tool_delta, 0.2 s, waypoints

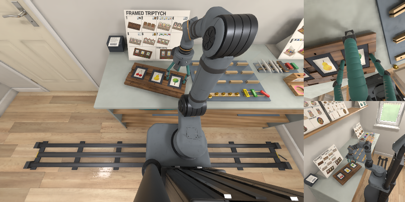R 169 540 471, 0 100 -1, 98 1 22, 113. Base. Camera 564, 0 89 47, 100 0 0

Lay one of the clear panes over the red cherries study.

R500500492 B500500500
